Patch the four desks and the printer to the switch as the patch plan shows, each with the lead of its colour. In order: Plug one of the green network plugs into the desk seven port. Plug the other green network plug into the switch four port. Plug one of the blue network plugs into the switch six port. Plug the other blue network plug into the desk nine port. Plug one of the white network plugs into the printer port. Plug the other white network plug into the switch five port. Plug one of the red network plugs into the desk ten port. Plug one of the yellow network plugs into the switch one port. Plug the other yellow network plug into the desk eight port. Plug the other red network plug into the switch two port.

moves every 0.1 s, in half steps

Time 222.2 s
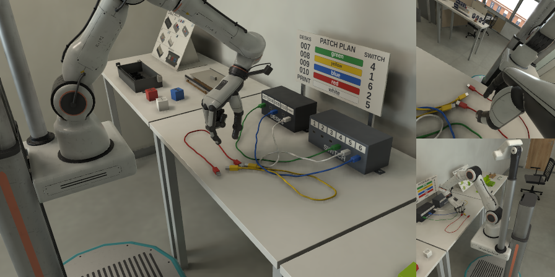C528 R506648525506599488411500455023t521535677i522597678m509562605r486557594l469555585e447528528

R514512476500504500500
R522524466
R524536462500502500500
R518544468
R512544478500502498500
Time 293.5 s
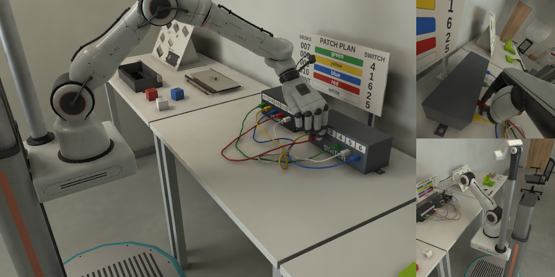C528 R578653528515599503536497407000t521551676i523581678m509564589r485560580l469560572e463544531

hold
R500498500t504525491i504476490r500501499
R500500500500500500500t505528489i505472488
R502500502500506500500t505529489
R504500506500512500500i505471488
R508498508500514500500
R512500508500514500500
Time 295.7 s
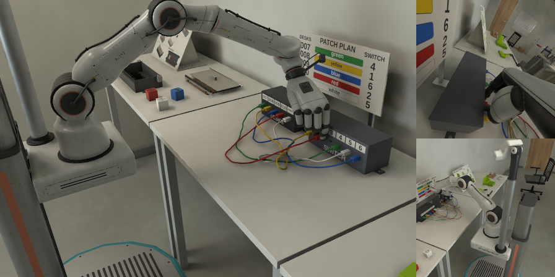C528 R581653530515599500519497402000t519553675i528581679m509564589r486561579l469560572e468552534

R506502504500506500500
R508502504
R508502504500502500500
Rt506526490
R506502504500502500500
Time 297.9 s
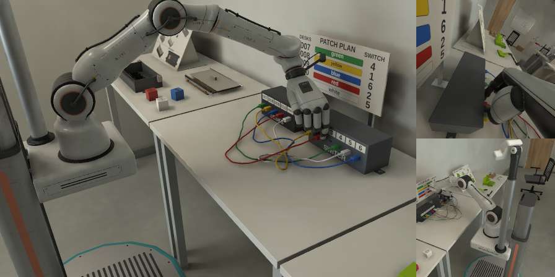C528 R581653530516599500518497402002t516551675i528584679m509564589r486561579l469560572e468551534

Rt501494500i499505499m500499502r500499502l500499502
Rt503492501i496506499m500499508
Rt505492501i496504499m500497511r500497509l501497507
Rt506493501i496501500m500498510r500498506l502496507
R498494500t506490501i498503500m500500503l501498508
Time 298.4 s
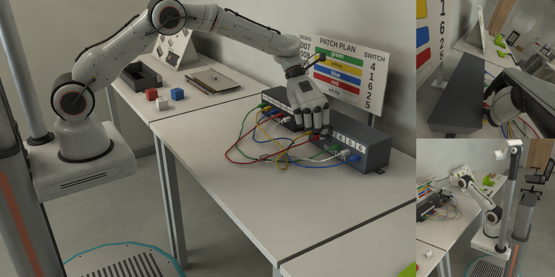C528 R581652529516599500518497402008t519546675i523589678m509561601r486558587l470556579e468551534

R490482494t506483501i498508500m500500503r500498505l501499505
R480466486500498498500t506476501i499513500m500500503l500501504
R470452476500492494500t504471500i499516500m500500503r500499504l501500503
R466450466502484492500t500482500i499513500m499501503r500500502
R464454460504476490500t497498500r500501502
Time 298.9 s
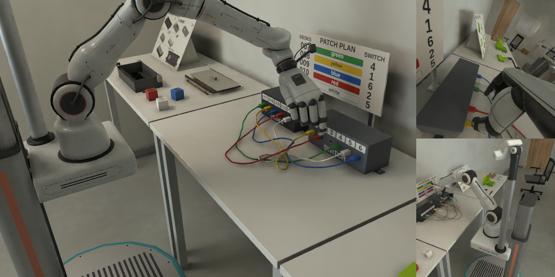C528 R575642524521598503527497404049t525515676i521608678m509562605r486556592l470556585e459539530

R464464458504472488500t496507501i500503500
R464470458504470486500
R464472460506470486500t499504500
R464474460508472486500
R464474460508472486500
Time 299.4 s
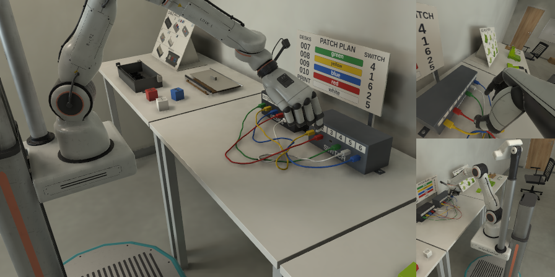C528 R567635514531594516552497415042t522523677i521610678m508562605r486557593l470556585e440522519

R466476462508472486500
R468478462510472486500
R470480464510472488500
R472482464510472488500
R474484466512474490500
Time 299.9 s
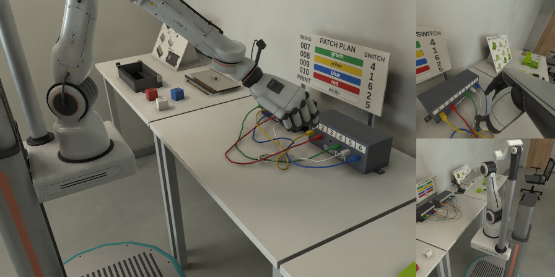C528 R559630505535588532573496432042t522523677i521610678m508562605r486557593l470556585e427516511

R474486468512474492500
R478486470512472492500
R478490472512472494500
R482494478512472496500
R486494482512474498500
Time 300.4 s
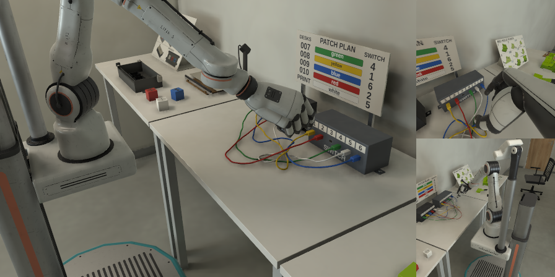C528 R553627499529582550588498453042t522523677i521610678m508562605r486557593l470556585e424515504

R492494486510480498500
R496494488508486500500
R498496494504492500500
hold
hold
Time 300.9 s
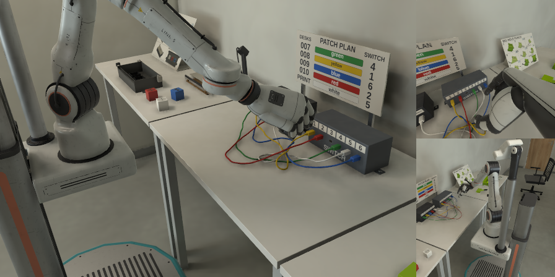C528 R552626498524579556592500461042t522523677i521610678m508562605r486557593l470556585e426517501

hold
hold
hold
hold
hold
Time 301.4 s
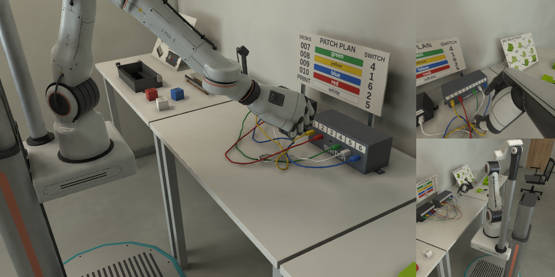C528 R552626498524579556592500461042t522523677i521610678m508562605r486557593l470556585e426517501

hold
hold
hold
hold
hold
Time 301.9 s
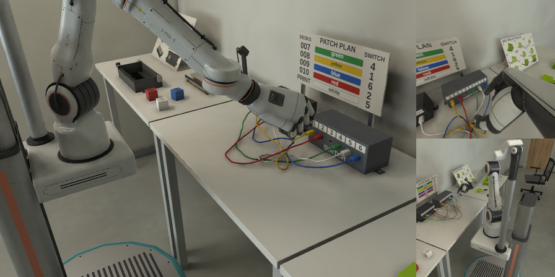C528 R552626498524579556592500461042t522523677i521610678m508562605r486557593l470556585e426517501

done
